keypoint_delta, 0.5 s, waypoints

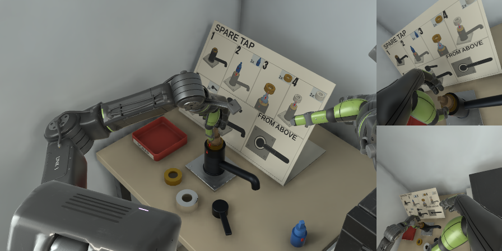R 206 490 558, -58 55 60, 79 22 57, 96, tips 15 -12 123, 21 106 124, 4 106 125, -13 107 122, -28 104 102. L 61 832 881, 4 100 -3, -46 0 -89, 35, tips 15 -22 124, 24 -71 125, 6 -72 125, -10 -40 66, -22 -39 59. Base. Camera 983, -1 68 73, 100 1 0

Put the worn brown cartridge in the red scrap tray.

R499500500 L499516500506500510495500489t500494500i500507500m500507500r500500500l500500500 B500500500
